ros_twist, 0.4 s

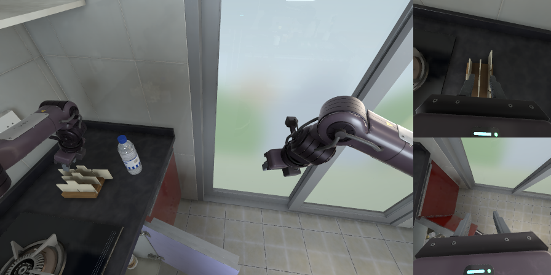R 498 -214 1053, 43 4 -90, 10 -100 0, 50. L 596 544 939, 2 49 -87, 100 -4 0, 35. Base. Head 0 44. Camera 140 1 1522, 72 0 -69, 0 -100 0

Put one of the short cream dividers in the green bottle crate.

right_twist: {linear: {x: 0.000, y: 0.000, z: 0.000}, angular: {x: 0.00, y: 0.00, z: 0.00}}
right_gripper: {position: 0.050}
left_twist: {linear: {x: 0.004, y: 0.013, z: -0.017}, angular: {x: 0.00, y: 0.00, z: 0.01}}
left_gripper: {position: 0.035}
cmd_vel: {linear: {x: 0.000, y: 0.000}, angular: {z: 0.000}}
head: {pan: 0.00, tilt: 0.00}
